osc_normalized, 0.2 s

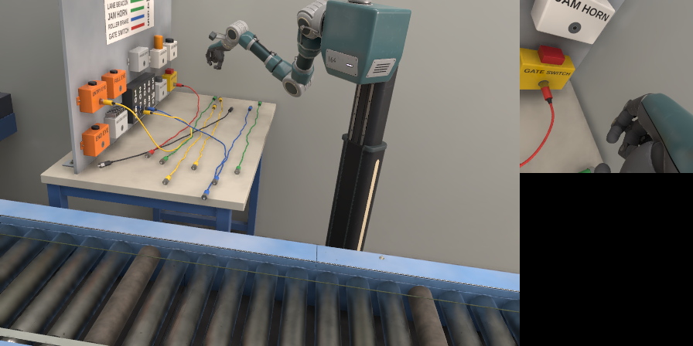R 100 -732 1014, 4 -14 -99, 3 -99 15, 13, tips 17 27 107, 18 67 108, 7 44 74, -10 40 66, -21 39 59. Base. Camera 1139 989 1486, -56 -71 -43, -81 58 9

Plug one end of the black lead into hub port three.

[-0.066, 0.139, 0.017, -0.052, 0.139, 0.150, 0.74, 0.000, 0.000, 0.000, 0.000, 0.000, 0.000, 0.000, 0.000, 0.000, 0.000, 0.000, 0.000, 0.000, 0.000, 0.000, 0.000, 0.000, 0.000]
